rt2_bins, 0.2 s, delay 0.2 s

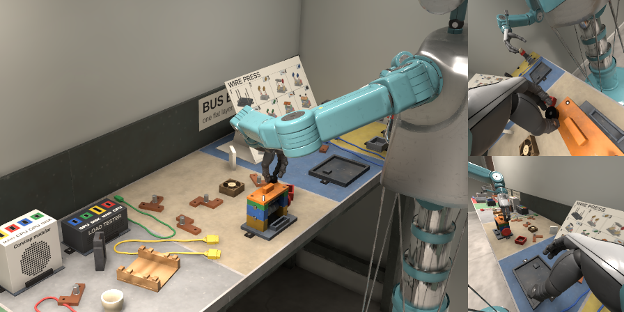R 333 -173 192, -29 50 -82, 87 50 0, 72, tips 15 3 124, 24 90 126, 7 90 125. L 395 275 133, -1 1 -100, 8 100 1, 30, tips 16 -24 124, 24 -69 125, 6 -69 125. Base. Camera -530 1637 1002, 55 -71 -44, -78 -62 1

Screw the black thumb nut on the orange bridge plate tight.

0 128 128 128 128 128 128 62 128 128 128 128 128 128 128 128 128 128 128 128 128 127 183 171 128 128 128 127 127 128 129 127 128 128 128 128
